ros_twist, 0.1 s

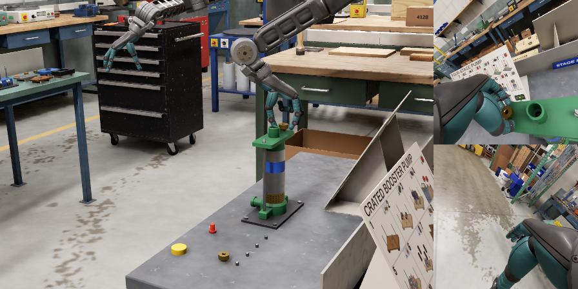R 612 -174 291, 0 0 -100, 100 0 0, 96, tips 15 -12 123, 21 106 124, 4 106 125, -13 107 122. L 249 589 239, 1 0 -100, 96 -26 0, 29, tips 15 -25 124, 24 -69 125, 6 -70 126, -10 -40 65. Base. Camera 768 2034 663, -21 -93 -30, -97 23 -2

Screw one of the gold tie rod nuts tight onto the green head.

right_twist: {linear: {x: 0.000, y: 0.000, z: 0.000}, angular: {x: 0.00, y: 0.00, z: 0.00}}
right_gripper: {position: 0.096}
right_thumb: {thumb_x: 0.000, thumb_y: 0.000, thumb_z: 0.000}
right_index: {index_x: 0.000, index_y: 0.000, index_z: 0.000}
right_middle: {middle_x: 0.000, middle_y: 0.000, middle_z: 0.000}
right_ring: {ring_x: 0.000, ring_y: 0.000, ring_z: 0.000}
left_twist: {linear: {x: 0.000, y: 0.000, z: 0.000}, angular: {x: 0.00, y: 0.01, z: 1.98}}
left_gripper: {position: 0.029}
left_thumb: {thumb_x: 0.000, thumb_y: 0.000, thumb_z: 0.000}
left_index: {index_x: 0.000, index_y: 0.000, index_z: 0.000}
left_middle: {middle_x: 0.000, middle_y: 0.000, middle_z: 0.000}
left_ring: {ring_x: 0.000, ring_y: 0.000, ring_z: 0.000}
cmd_vel: {linear: {x: 0.000, y: 0.000}, angular: {z: 0.00}}
